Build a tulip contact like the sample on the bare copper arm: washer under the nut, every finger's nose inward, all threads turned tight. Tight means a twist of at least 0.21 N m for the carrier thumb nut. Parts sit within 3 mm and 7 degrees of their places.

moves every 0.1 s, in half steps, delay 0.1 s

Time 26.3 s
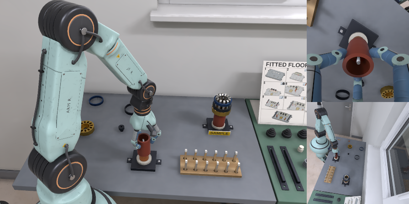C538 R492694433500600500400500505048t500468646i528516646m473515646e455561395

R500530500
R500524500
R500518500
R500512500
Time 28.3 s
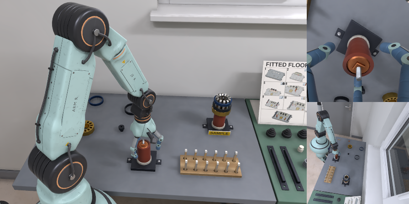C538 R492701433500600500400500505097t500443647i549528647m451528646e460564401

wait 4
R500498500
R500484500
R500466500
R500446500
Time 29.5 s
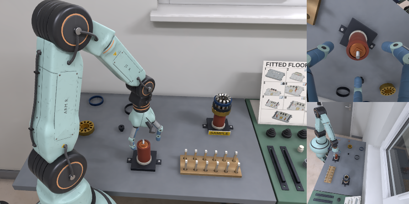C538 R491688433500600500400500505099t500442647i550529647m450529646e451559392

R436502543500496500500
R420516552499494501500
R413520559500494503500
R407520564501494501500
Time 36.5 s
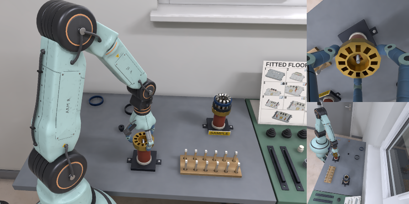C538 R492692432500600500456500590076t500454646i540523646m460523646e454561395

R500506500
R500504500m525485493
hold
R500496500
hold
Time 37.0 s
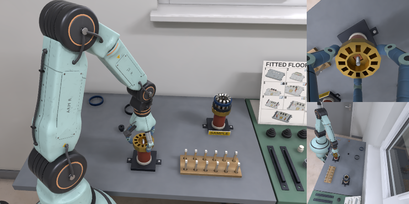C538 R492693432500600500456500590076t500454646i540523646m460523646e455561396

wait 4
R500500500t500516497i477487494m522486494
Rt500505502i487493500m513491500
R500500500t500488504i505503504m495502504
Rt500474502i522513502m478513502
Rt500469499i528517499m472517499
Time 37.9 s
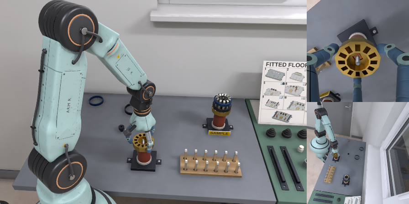C538 R492693432500600500455500590085t500447650i543524649m457524649e455561396

Rt500477496i521512497m479513497
Rt500489497i512507497m488508497
Rt500497499
Ri503502499m497502499
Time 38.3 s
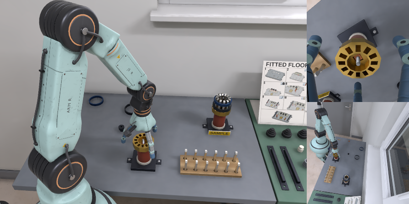C538 R492694432500600500456500590142t500419647i570540647m430540647e455561396

Rt500499500
hold
R499494499t500509500i492495500m508495500
R497480500t500512500i490494500m510494500
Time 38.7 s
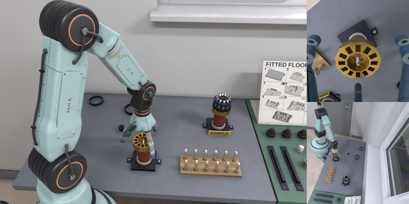C538 R492693432500600500456500590142t500421647i568539647m432540647e455561395

R491466502t500511500i490495500m510494500
R478458509t500507499i491495499m509495499
R463460515t500506500i491495500m509495500
R440480523t500505500i490494500m510494500
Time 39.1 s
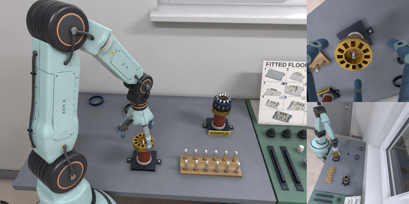C538 R489686433500600500456500590115t500433647i556533647m444533647e450559391

R419502531t500506500i490494500m510494500
R404518537t500507500i490494500m510494500
R394526541t500508500i490494500m510494500
R389530542t500508500i490494497m510494497
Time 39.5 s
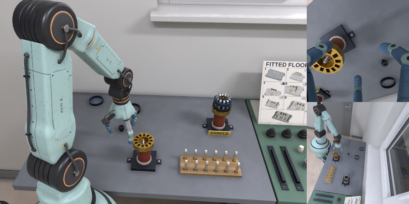C538 R470687441501600500456501590092t500441647i544526647m455526647e444558390

R388532541t500509500i490494493m510494493
R388532541t500509500i489494488m511494488
R389532542t500509499i490494489m510494489
R386532542t500512493i492496493m508496493
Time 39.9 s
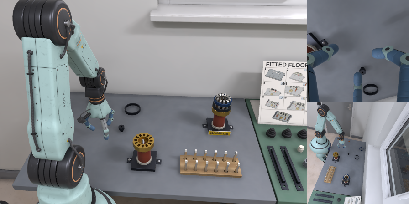C538 R446693450501600500456501590062t500452647i530517637m470517637e440560398

R388530543t500512489i497498497m503498497
R386530542t500512488i498499499m502499499
R386532542t500509494i498499499m502499499
R385532543t500506501i491495496m509495496
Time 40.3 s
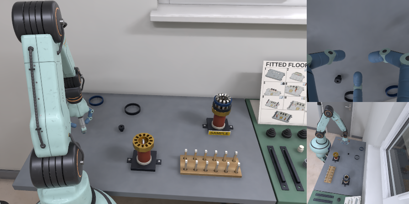C538 R422700459501600500456501590044t500468635i525515633m475514633e432564409

R389532542t500496504i499500500m501500500
R389532542t500499497
R398532540t500501496i504502502
R414534533t500504496m498501501
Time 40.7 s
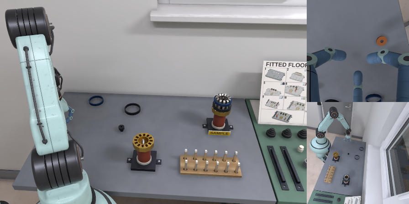C538 R396707469501600500456501590040t500470634i523514632m477514632e417575422

R435534524t500503498i494496497m506496497
R460530515t500501499i501500500m499500500
R480520508
R493510504t500500501
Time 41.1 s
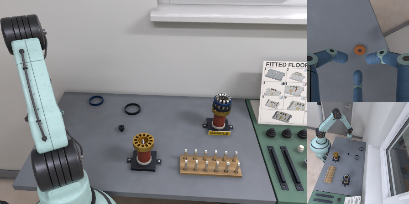C538 R386713473500600500456500590038t500472632i523513632m477513632e411581427

Ri501501501
hold
R500500500
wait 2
R500522500
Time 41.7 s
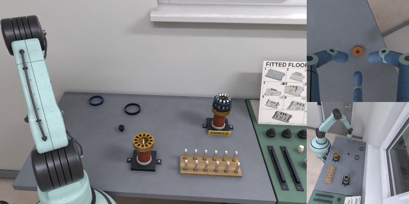C538 R386714473500600500456500590040t500472633i524514633m476514632e411581427

R501544499
R500548500
R500538500
R500522497
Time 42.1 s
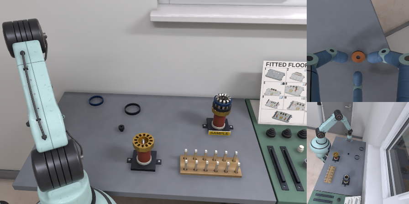C538 R386721473500600500456500590040t500472633i524514633m476514632e409585431

hold
R500500500
hold
hold
hold
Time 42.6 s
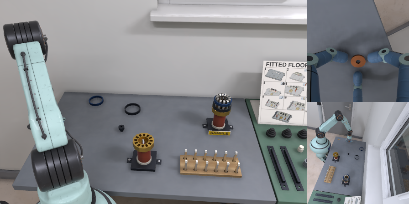C538 R386724473500600500456500590040t500472633i524514633m476514632e408587433

R500502500
R500506500
R500508500
R500508500
R500500500
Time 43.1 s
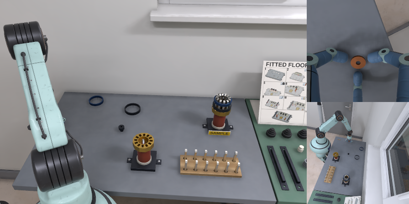C538 R386725473500600500456500590040t500472632i524514632m476514632e408588433

hold
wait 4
Rt500504500i497498500m503499501
Rt500506500i496497500m504498500
Ri496497500
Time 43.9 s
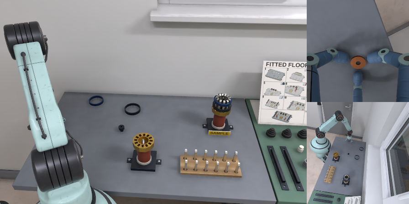C538 R386725473500600500456500590034t500476633i522513633m478513633e408587433

R500502500t500503500i496498500m504497500
Rt500503500i495498500m504497500
R500502500i496498500m504498500
Rt500503500i496498500m504498500
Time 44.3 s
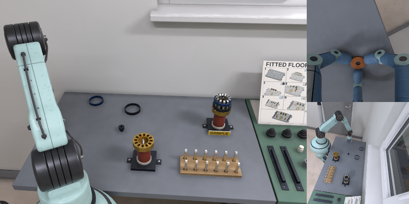C538 R386725473500600500456500590024t500480632i517510633m482510632e408588433

Rt500503500i496497500m504498500
Rt500499500i499499500m501500500
Rt500501499i497498498m503498498
Rt500502498i496498497m504498497
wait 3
R501492499
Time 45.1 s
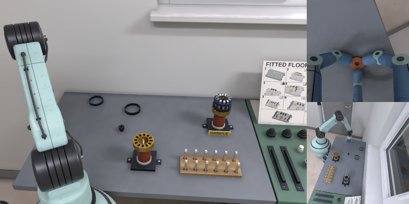C538 R386725473500600500456500590022t500480632i516509632m483509632e408588433

R504482499
R516472494
R532466487
R555466480
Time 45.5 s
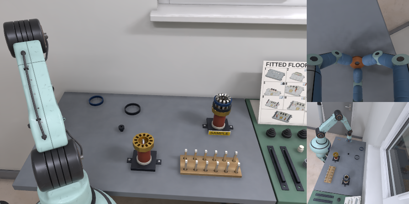C538 R389719471500600500455500590021t500480632i515509632m484509632e411583430

R576468473
R592466467
R599466463
R602466460
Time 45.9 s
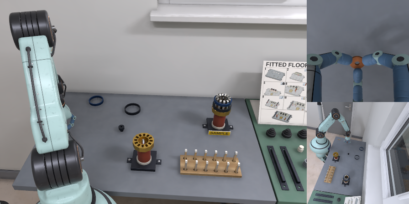C538 R405713465499600500455499590021t500480632i515509632m484509632e419576425

R602468460
R604468462
R602468463
R604466462
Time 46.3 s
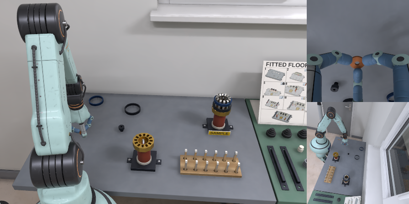C538 R427706457499600500455499590021t500480632i515509632m484509632e432568415

R605466461
R605466461
R606466462
R605466463m503497498
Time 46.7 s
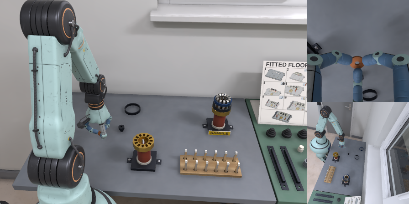C538 R450698448499600501456499590021t500480632i515509632m484509632e441562404

R605466463
R605466461
R604468462
R598470464
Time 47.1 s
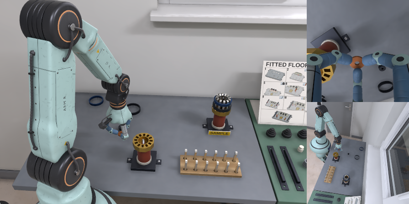C538 R472691439499600501455499590021t500480632i515509632m483509632e446559395

R588474471
R569486477
R550500484
R532512490
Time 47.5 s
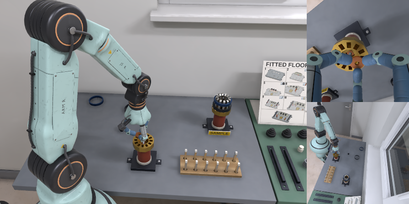C538 R490687433499600500456499590021t500480632i515509632m483509632e451559391

R516514496
R504510499
R501504499
hold
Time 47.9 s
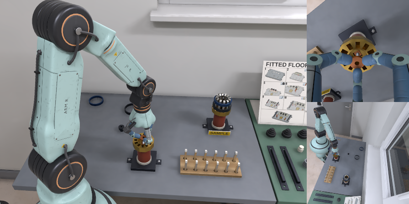C538 R492689432500600500455500590021t500480632i515509632m483509632e453560393

hold
Ri498498499
hold
hold
R499502501
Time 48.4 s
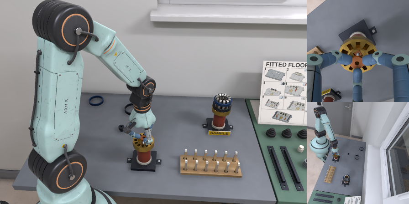C538 R492689432500600500456500590021t500480632i515508632m484509632e453560393

R497506503
R496508501
R499506501
R500506500
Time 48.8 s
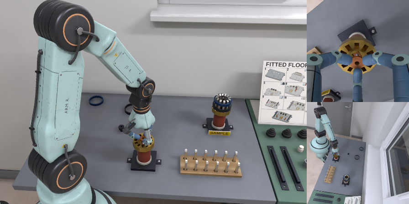C538 R491691432500600500456500590021t500480632i515508632m484509632e453560394

R500506500
R500508500
R500508500
R500508500
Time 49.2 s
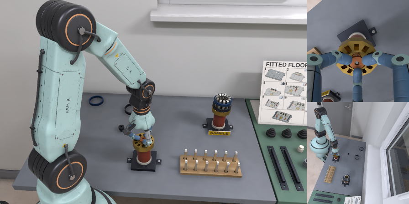C538 R491692432500600500456500590021t500480632i515508632m484509632e454561395

R500508500
hold
R500500500
hold
hold
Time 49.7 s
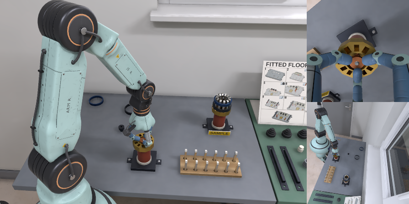C538 R491693433500600500456500590021t500480632i515508632m483509632e454561395

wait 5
Ri499498499m502498499
Rt500501500i500499500m501499500
Rt500499500i501501500m499501500
Rt500496500i503502500m497502500
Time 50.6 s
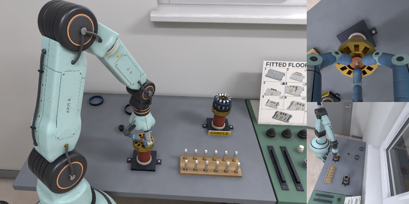C538 R491693433500600500456500590021t500480632i515508632m483509632e454561395

Rt500494500i505503500m495503500
Rt500489502i509505500m492505500
Rt500490502m492505500
Rt500492502
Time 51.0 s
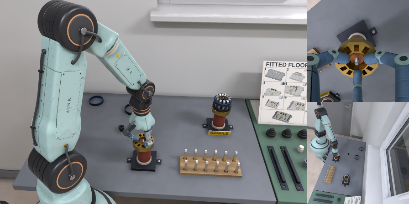C538 R491693433500600500456500590033t500474632i520511632m479511632e454561395

Rt500494501m498501500
Ri501501501m500500501
R500500500t500498501
R499490501t500501500
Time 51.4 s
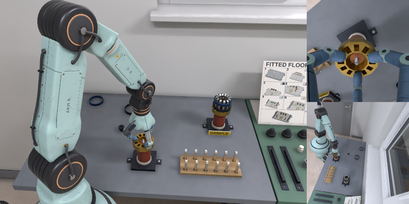C538 R491693433500600500456500590045t500467633i525514632m474515632e454561395

R496480504500498500500t500503500i497499499m503499499
R489476518500490500500t500505498i495497497m505498497
R480480535500480500500m505498498
R468492554500464500500t500499500i501500500m500500501
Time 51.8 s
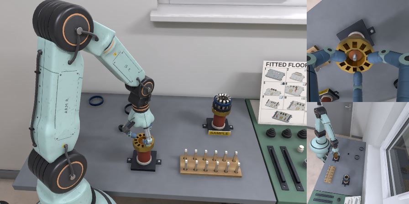C538 R490689435500600500451500587038t500470632i522513631m478513631e451560394

R457506572500446500500t500500501i504502502m497502502
R450514587500428500500
R445518594501416501500
R441520595501410501500
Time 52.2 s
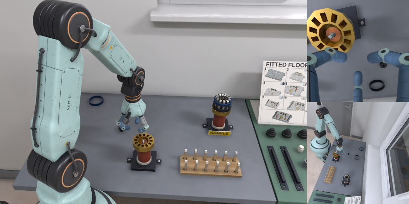C538 R480690452501600499418501557041t500471632i525514632m476514633e451563403

R442522594501408501500
R447532587501414501500
R454542577501426501500
R465554559503444500500
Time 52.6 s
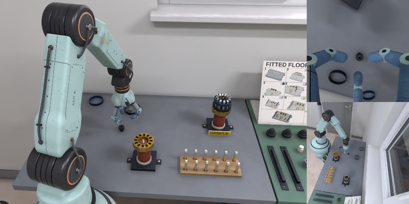C538 R470695469500600499400500503042t500471633i525514632m475515633e450568414

R477560540503462500500
R488552519501480501500
R495538510
R500520503
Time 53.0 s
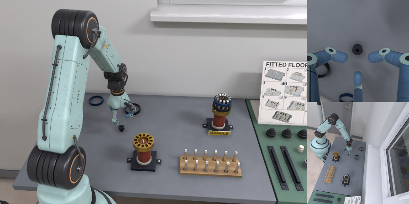C538 R464706478500600499404500472042t500471633i525514632m475515633e450576426

hold
hold
hold
hold
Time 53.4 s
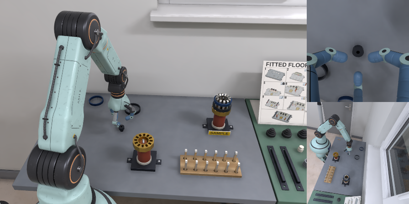C538 R464709479500600500404500472042t500471633i525514632m475515633e450577427

R501528499
R501556499
R501560499
R500548500
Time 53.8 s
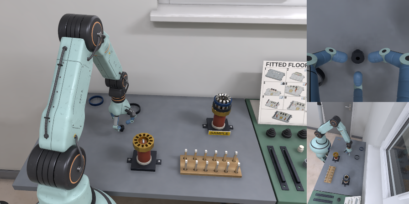C538 R464718479500600499404500472042t500471633i525514632m475515633e451582433

R500526500
R499510499
hold
R500500500
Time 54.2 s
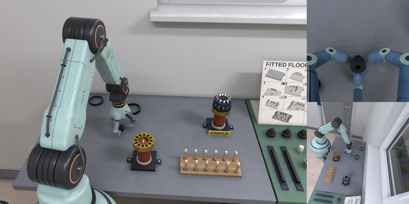C538 R464722478500600500404500472042t500471633i525514632m475515633e452585435

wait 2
Rt500507500i495497500m505497500
Rt500513500i490494500m510494500
Ri490494500m510494500
Rt500501499i497499498m502498498
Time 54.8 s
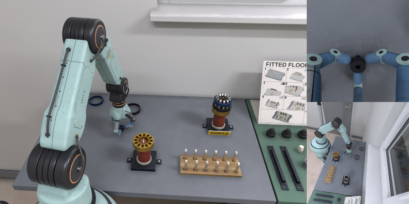C538 R464721479500600500404500472026t500480633i519510633m481511633e452585435

Rt500501497i496498496m504497495
Rt500505495i492496493m508495492
R500496500m508496495
R501482499t500506497i492496496m509495496
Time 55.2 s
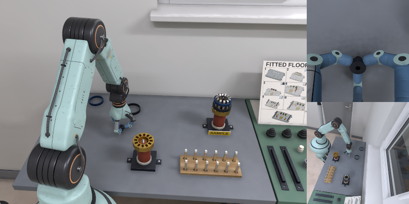C538 R464721479500600500404500472022t500481630i516509630m483510630e452584435

R502462496t500506498
R506434489500498500500
R514412477
R526404460500494500500
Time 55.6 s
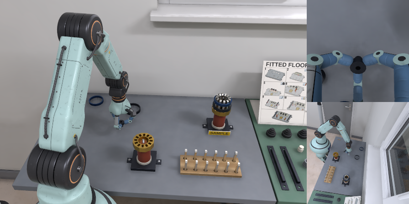C538 R465711477500600500404500471021t500482631i516509631m483510631e451579429

R536410442500490500500
R546426425500488500500
R552442412499484499500
R556456405497482500500
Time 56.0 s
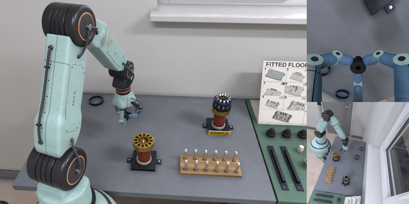C538 R475691461500600501407500462021t500482631i516509631m483510631e450564407

R561464401497482500500
R559470405499484499500
R555476415499486499500
R544490430497490500500
